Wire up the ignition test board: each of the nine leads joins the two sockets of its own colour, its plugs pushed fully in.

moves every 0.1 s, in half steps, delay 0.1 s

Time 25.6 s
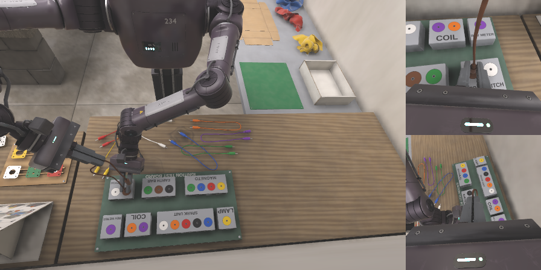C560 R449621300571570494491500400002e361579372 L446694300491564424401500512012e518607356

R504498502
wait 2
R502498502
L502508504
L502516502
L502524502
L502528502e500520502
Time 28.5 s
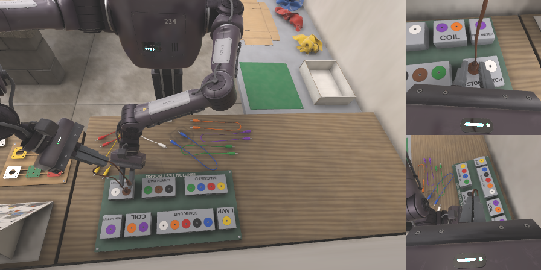C560 R451623300571570494491500400002e361579372 L447689304491565424401500512021e523609355

R531524513 L578442534504500500500
R538528514 L599444542506500499500
R542532518 L607448548506500499500e600466510
R546536522e513506485 L607454550506500499500e598464518
R548542521 L608458552506498499500e599468528
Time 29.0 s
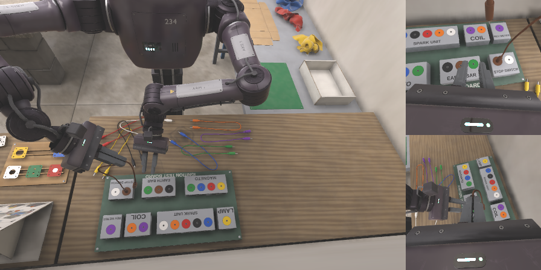C560 R460631304571571494491500400002e362582369 L471674314491568427401500513021e545602356

R550542521 L597466547506498499500e592472535
R548540519 L578474536
R540534516 L551484525
R536530517 L521494512
R529524513 L504498504
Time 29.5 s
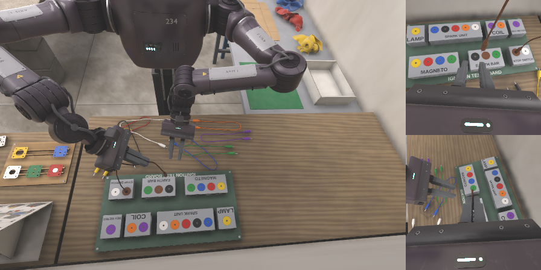C560 R473641309571571494491500400002e366585365 L491667324491570429401499512021e567595364

R523520512
R519516510
R515510509
R511504507
hold
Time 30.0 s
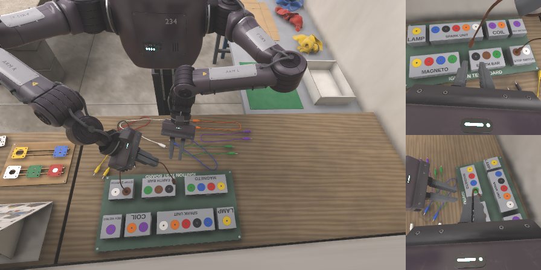C560 R478646311571570494491500400002e369587362 L491667323491570429401500512021e568595364

hold
hold
hold
hold
R498500502
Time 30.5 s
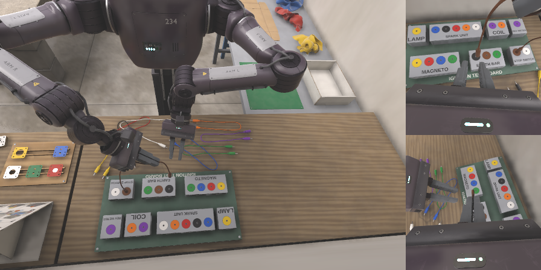C560 R479647311571570494491500400002e369587361 L491667323491570429401500512021e568595364

hold
hold
hold
hold
hold
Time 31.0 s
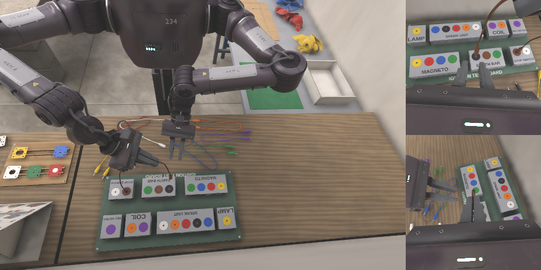C560 R478647311571570494491500400002e369587362 L491667323491570429401500512021e568595364

hold
hold
hold
hold
hold
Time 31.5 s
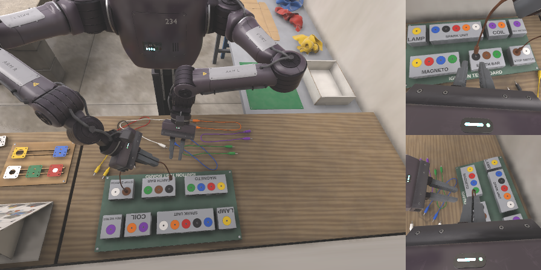C560 R478647311571570494491500400002e369587362 L491667323491570429401500512021e568595364

L494522484500500500515
L488544465
L487546447
L486536441
L489520453498502500500
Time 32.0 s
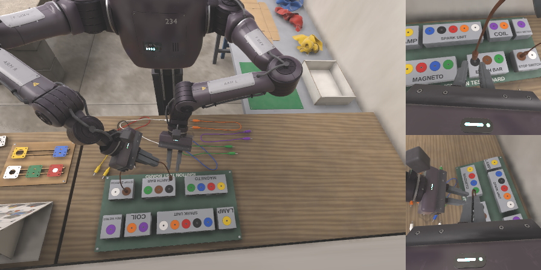C560 R478647311571570494491500400002e369587362 L489675314492571430401500511026e567599364

L495506470
L499498488
hold
hold
L500498502
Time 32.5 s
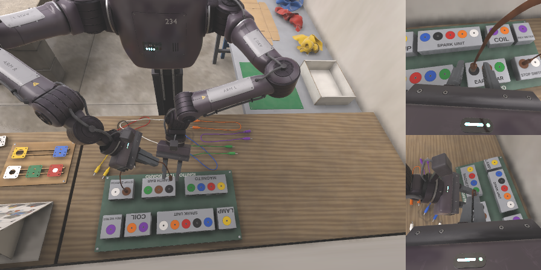C560 R478647311571570494491500400002e369587362 L487677308491570429401500512036e566600363

L500498502500500500464
L500496502
L500494500
hold
L500496502
hold
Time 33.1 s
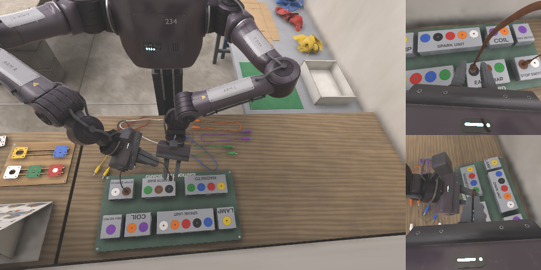C560 R478647311571570494491500400002e369587362 L487676308491570429401500512019e566599363

hold
hold
R486510483 L490498497
R470528463 L479498490
R461556452 L468500485502500500500
